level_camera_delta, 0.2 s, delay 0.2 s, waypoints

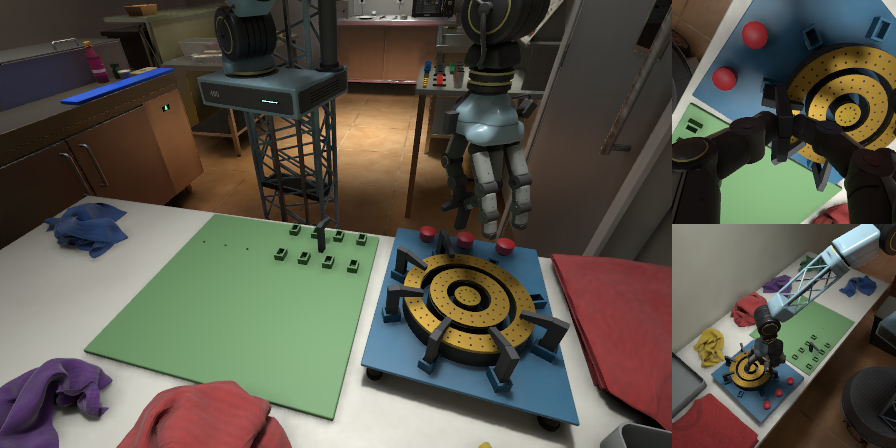R 221 314 497, 1 100 -4, 33 -4 -94, 6, tips 0 -15 175, 30 94 176, 0 14 177, -30 98 175. Camera 533, -2 60 80, 100 3 0

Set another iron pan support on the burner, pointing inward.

R563534479500447499494t500517492i500500500m500473487r500500500
